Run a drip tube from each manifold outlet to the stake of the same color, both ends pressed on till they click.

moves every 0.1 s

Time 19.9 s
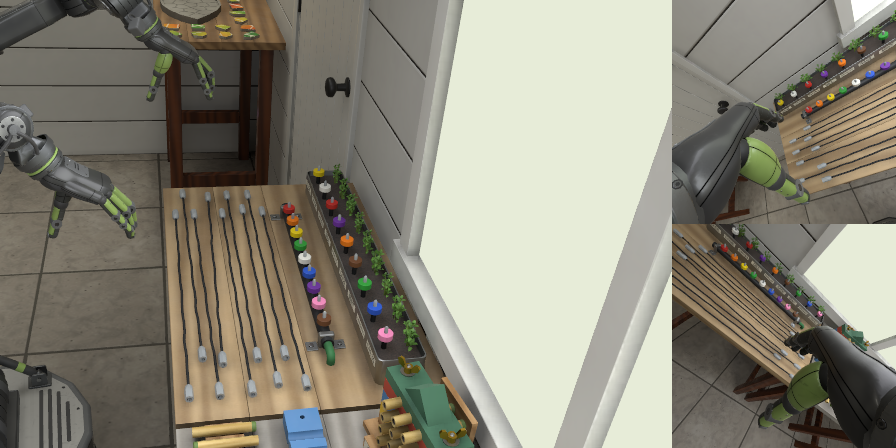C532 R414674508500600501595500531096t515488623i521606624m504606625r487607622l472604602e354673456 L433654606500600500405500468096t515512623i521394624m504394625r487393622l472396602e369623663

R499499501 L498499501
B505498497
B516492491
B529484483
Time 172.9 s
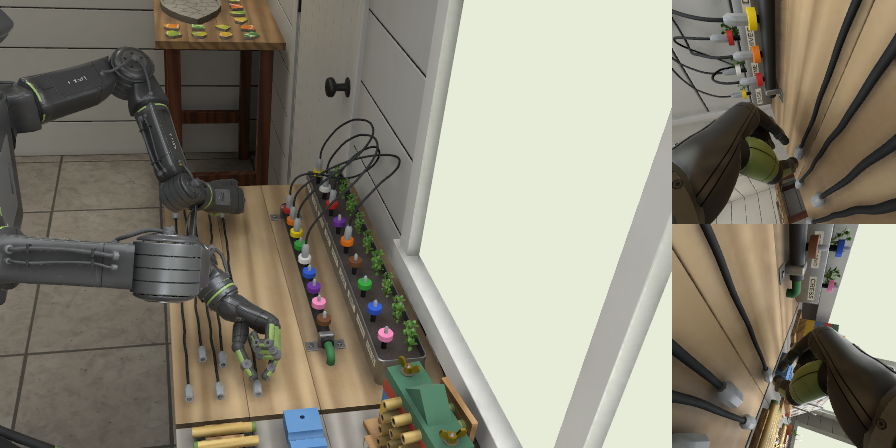C532 R485729490516561423598500520000t516538622i517557623m506543572r490541564l479539558e454654457 L454728619482561577403500478011t515472625i515436625m506456574r490460566l478461560e402653628

R499510499500500499500r500500501e500507504 L499510499e503508498
R499508499m500500502 L499508499
R499506500 L498505500
R500501500 L500500500
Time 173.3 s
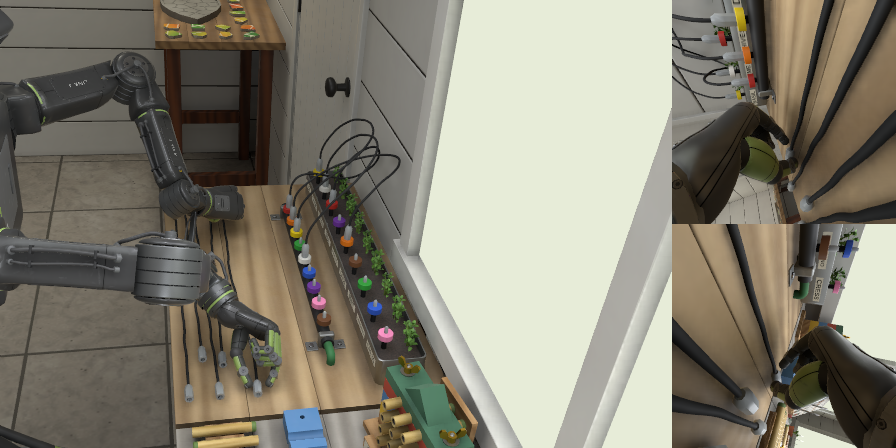C532 R485732490516561423598500520010t515529624i516564625m506543575r490540566l478539559e454656458 L454731619483562577402500478011t515472625i515436625m506456574r490460566l478461560e402656627

R499504499 L499503499
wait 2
Rt501501500
Rt501505499i500496499m500500499r500500499l501500499
Rt501507499i500495499m500500497r500500497l501500497 L499500500t501494500i500504500
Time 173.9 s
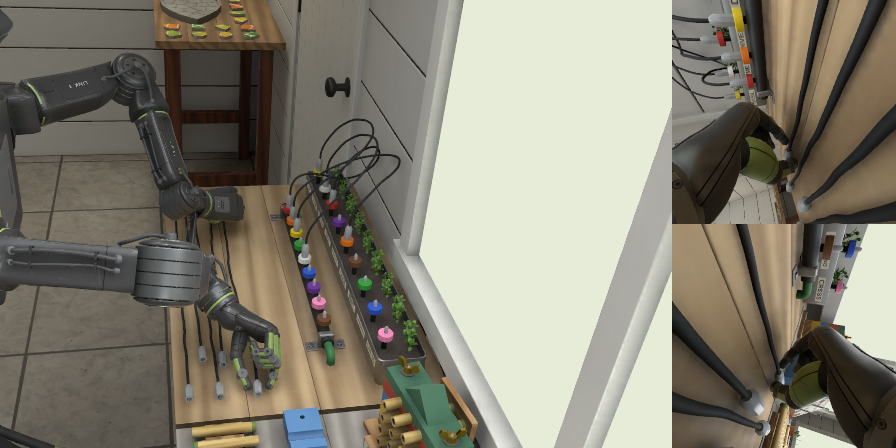C532 R485733490516561423598500520010t514529624i516564625m506543575r490540566l478539559e454657459 L454732619483561577402500478011t514471625i515436625m506456574r490460566l478461560e403656627

Rt501507499i501494499 L499500501
Rt501507498i501494498m500500497r500500497l501500497 L499499502t501494500i501505500
Rt501504499i501496499m500500497r500500497l501500498 Lt501494500i501506500
Rt501505499i501495499m500500497l501501498 L498500501t500499500i500502500
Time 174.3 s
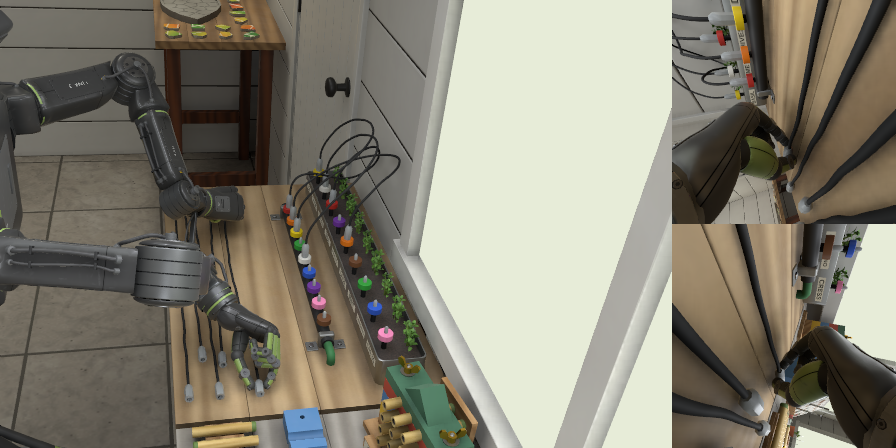C532 R485733490516561423598500520003t515534623i516560624m507544570r490540562l479539556e454657459 L455732619483562577402500478004t515466625i516439626m506456574r490460566l478461560e402656627

Ri500496499m500500497r500500497l500500498 Lt501492497i501507497m500500499r500500499l501500499
Rm500500497l500500498 Lt501485495i502514495m500500497r500500497l501500497
Rt501506498i501495498m500500497r500501497l500500498 L499500500t502481493i503519493
Rt501506499i501495499m500500497l500501498 Lm500500497r500500497l501500497
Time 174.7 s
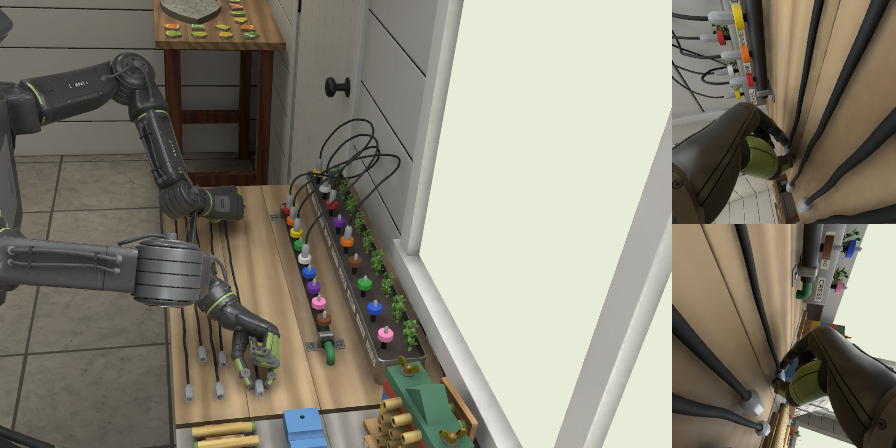C532 R485733490516561423598500520003t515534623i516560624m507544567r490540559l479540553e454657459 L454732619483562577402500478002t515464624i515440625m506456572r490460564l479461557e402656627

R499497499m500500497 L499498499i503519493m500500497r500500497l501500497
R499484501504502499500r499501499l500501499 L499486498498498498500m500500497r500500497
R500470502508505497500 L501472495495496495500t503485495i503516494m500500497r500500497l500500498
R503459502516509495500t501506498i501493498m500501499r500501499l500501499 L507460486489493489500t502491497i502511496m500500497r500500497l500500498e492482505
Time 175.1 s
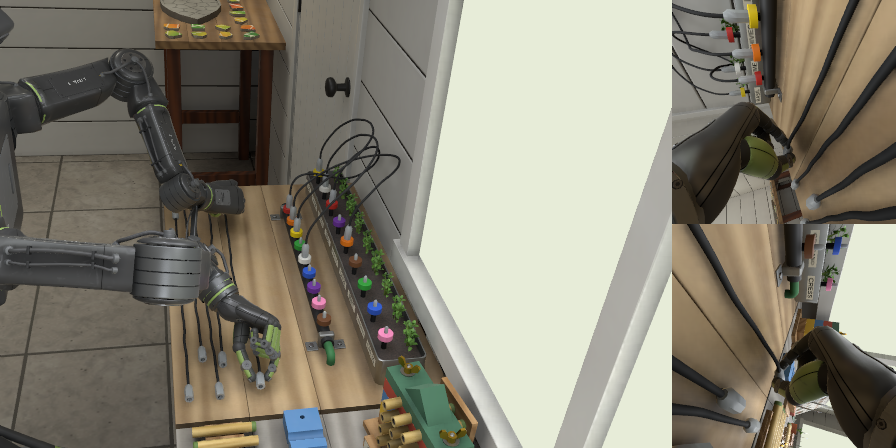C532 R485729490515564425598498518003t515534624i516561625m507544564r490541557l479541552e454654456 L455729619482564575403501476001t514464624i516440625m507456569r491460561l480461555e400654629

R507455501524512492500 L513456477484490485500t502493498i502509497m500500497e494482504
R510458498527514490500 L518459472481489482500i501509497m500500497r500499498l500499498e499486499
R512465497528515490500r500501499 L519466470480488481500t502491498m500500497
R512468497528515491500t501507498i501492498 L519469470480487482500i501508498m500500497
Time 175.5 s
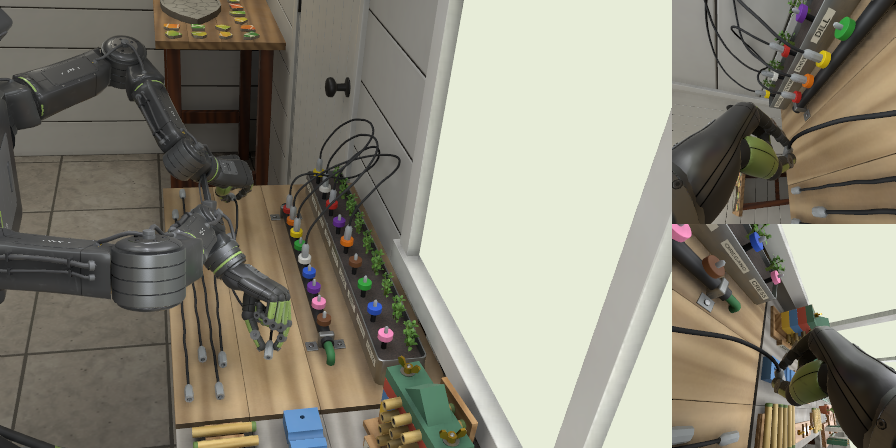C532 R488712491512584448598483496003t515534624i516560625m507545563r490542556l478541551e451646443 L461713608490583554409515460002t515465624i516440625m507456566r491460558l479460552e399648629

R512467497527515490500i501493498 L519469471480487482500m500499498r499499499l500499499
R511469497527515490500e492495476 L519470471480488481500
R511469497527515490500e491495476 L518470470480488481500
R511469497527515490500 L518470470480488481500i501509497r500498499l500499500
